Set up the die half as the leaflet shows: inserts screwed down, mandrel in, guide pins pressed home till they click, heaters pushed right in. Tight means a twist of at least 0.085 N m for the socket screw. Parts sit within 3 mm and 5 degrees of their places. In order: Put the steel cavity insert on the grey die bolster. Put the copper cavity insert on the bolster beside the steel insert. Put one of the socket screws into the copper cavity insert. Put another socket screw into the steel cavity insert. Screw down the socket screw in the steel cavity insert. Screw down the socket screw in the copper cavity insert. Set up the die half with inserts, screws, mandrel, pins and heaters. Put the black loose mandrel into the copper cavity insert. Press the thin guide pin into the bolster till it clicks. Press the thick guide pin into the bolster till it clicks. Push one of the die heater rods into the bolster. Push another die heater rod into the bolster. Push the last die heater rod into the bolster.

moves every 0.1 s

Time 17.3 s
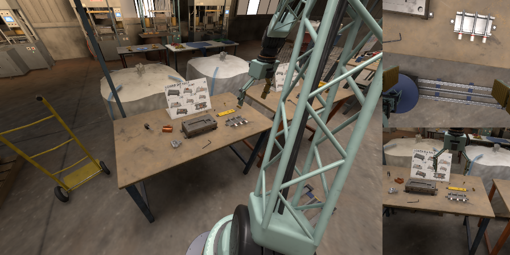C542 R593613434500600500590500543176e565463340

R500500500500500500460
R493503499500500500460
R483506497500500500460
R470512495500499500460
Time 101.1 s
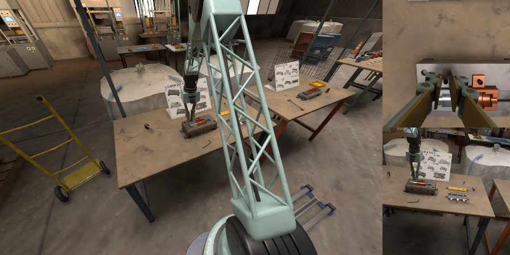C542 R496667461500600500593500538015e514497381

R497500498500457500500
R497500497500457500485
R498500498500469500500
R499500499500486500500
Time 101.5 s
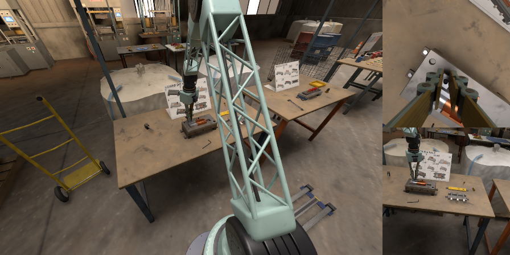C542 R495667460500600500557500582010e514497381

R501500501500508500500
R502500502500528500500
R503500503500540500500
R503500502500543500500
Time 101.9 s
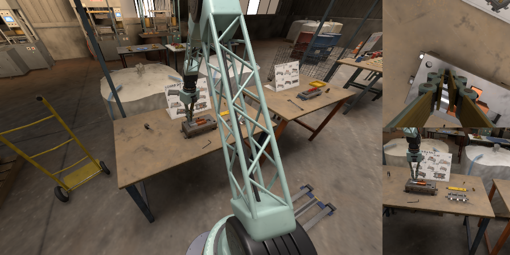C542 R496667461500600500580500560008e514497381

R504500502500542500500
R504500501500543499500
R504500501500542499510
R503500500500529499506
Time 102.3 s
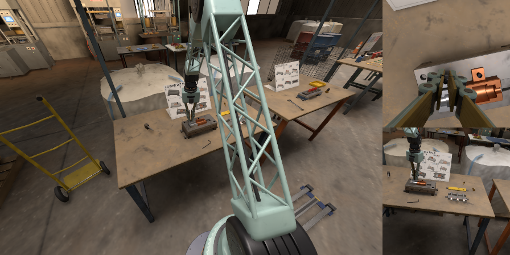C542 R497667461500600500600500502008e515497381

hold
R499500500500489500500
R497500500500470500500
R496500500500459500500
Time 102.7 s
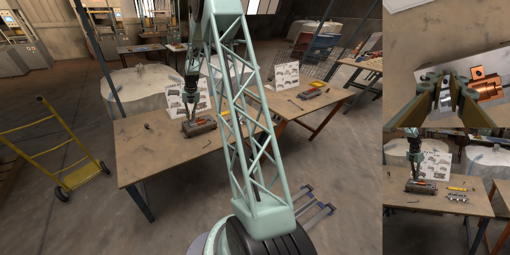C542 R497667461500600500599500511015e515497381

R496500499500457500500
R496500498501457500500
R497500497501457500500
R497500497500459500500
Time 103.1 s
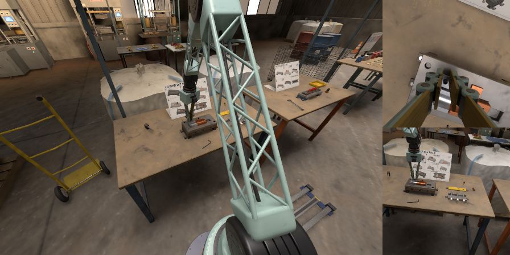C542 R496667461500600500573500568015e514497381

R498500498500474500500
R499500499500490500500
hold
hold
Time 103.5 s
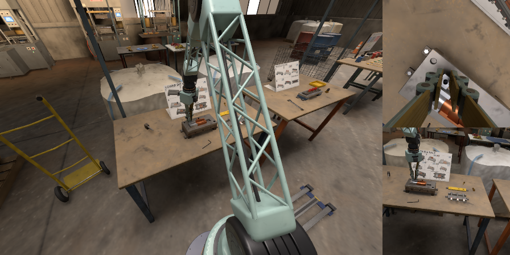C542 R495667460500600500555500584015e514496381

R500500500500501500485
R500500500500503500500
R501500501500517500500
R503500502500533500500
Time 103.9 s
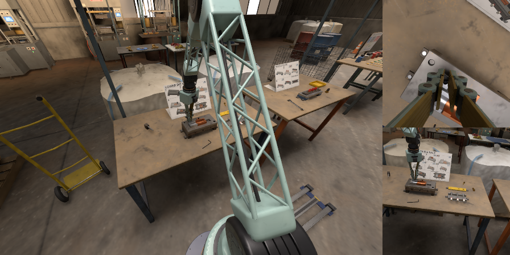C542 R495667460500600501568500573009e514496381

R503500502499542500500
R504500502499543500500
R504500501500543500500
R504500501501543500500
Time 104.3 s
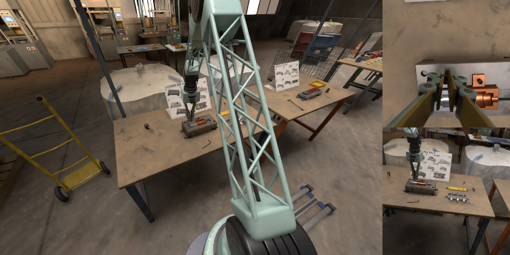C542 R497667461499600500598501519008e515497381

R504500500500538499510
R502500500499523499506
R500500500499503499500
R498500500500480499500
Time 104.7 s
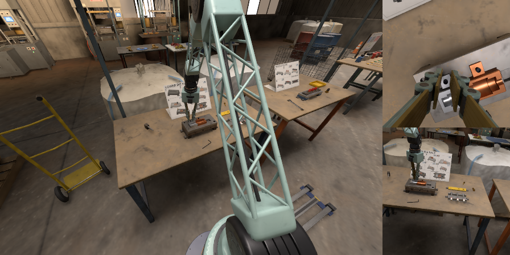C542 R497667461500600500600500496015e515497381

R497500500500464500500
R496500499500457500500
R496500499500457500500
R496500498500457500500
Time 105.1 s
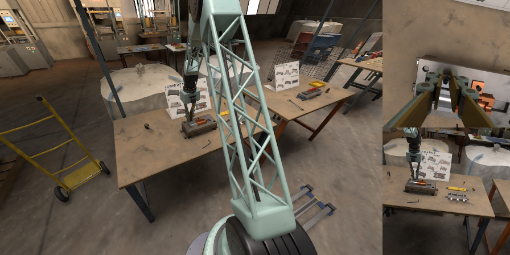C542 R496667461500600500584500555015e514497381

R497500497500458500500
R498500497500464500486
R499500499500481500500
R500500501500501500500
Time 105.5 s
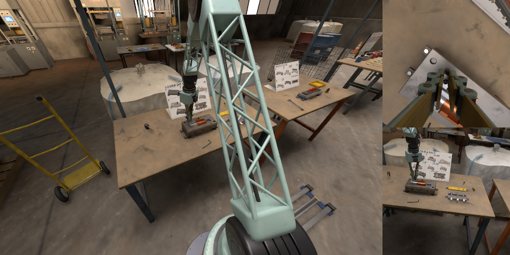C542 R495667460500600500555500583009e514497381

R501500502500522500500
R502500502500537500500
R503500502500543500500
R504500502500543500500
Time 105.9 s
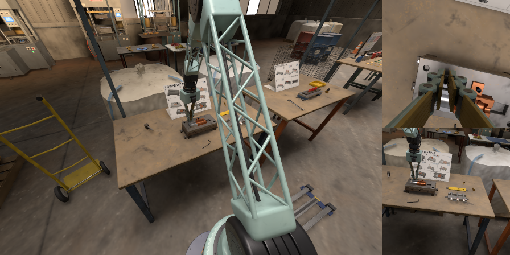C542 R496667461499600500590501544008e514497381

R504500501501543500500
R504500501500543499500
R503500500500533499510
R502500500499517499506
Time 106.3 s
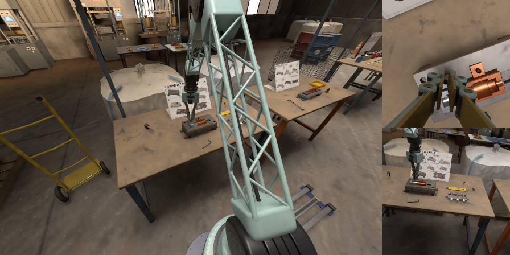C542 R498667461500600500600500492008e515497381

R500500500500496500500
R498500500500474500500
R496500500500461500500
R496499499500457499500
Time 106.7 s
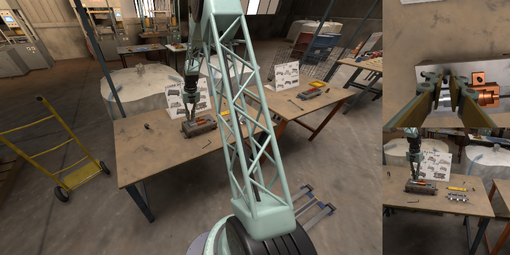C542 R497667461500600500595500530014e515497381

R496500498500457499500
R496500497500457500500
R497500498500458500486
R498500498500468500500
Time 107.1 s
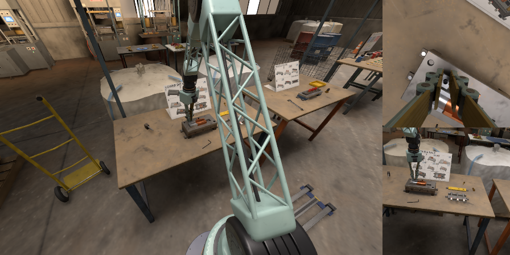C542 R495667460500600500560500580014e514497381

R499500499
R501500501500508500500
R502500502500528500500
R503500502500539500500
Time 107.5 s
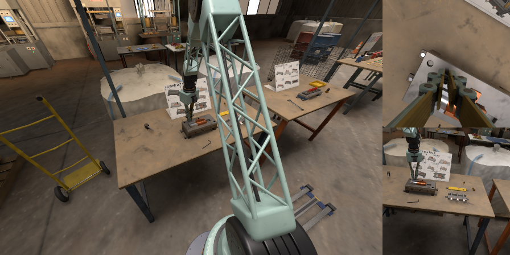C542 R495667461500600500574500567008e514497381

R503500502500543500500
R504500502500543500500
R504500501500543500500
R504500501500542499510
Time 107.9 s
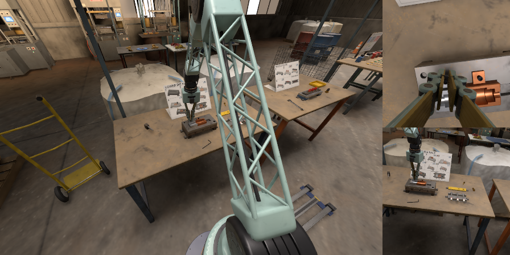C542 R497667461499600500600501510008e515497382

R503500500500529499506
hold
R499500500500489500500
R497500500500470500500
